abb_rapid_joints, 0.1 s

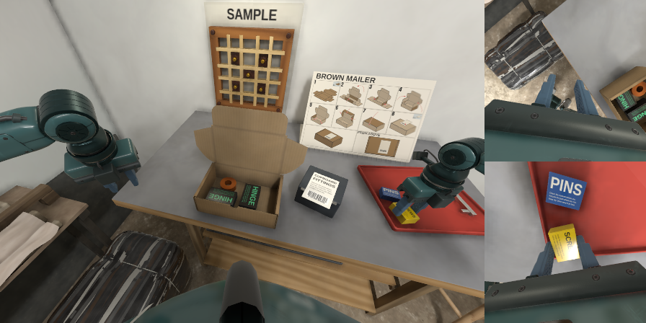R joints 91 78 -108 95 88 -73 13, 415 -462 893, 1 0 -100, 8 -100 0, 39. L joints 83 65 -78 125 76 -96 85, 411 281 1012, 22 13 -97, 46 -89 -1, 34. Torso joints 417. Base. Head 0 42. Camera 113 0 1352, 74 0 -67, 0 -100 0
T_ROB_R: MoveAbsJ [91.1,78.1,-107.9,95.3,88.3,-72.8,12.8], vmax, fine, tool0;
T_ROB_R: g_MoveTo 39.2;
T_ROB_L: MoveAbsJ [83.2,65.2,-77.9,125.2,76.1,-96.0,85.4], vmax, fine, tool0;
T_ROB_L: g_MoveTo 34.4;
Set_torso [417.0];
Set_base [0.0,0.0,0.0];
Set_head [0.0,42.1];

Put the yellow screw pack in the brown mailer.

T_ROB_R: MoveAbsJ [92.5,78.7,-106.6,96.2,88.6,-75.5,12.9], vmax, fine, tool0;
T_ROB_R: g_MoveTo 29.2;
Set_base [0.1,-0.1,0.0];
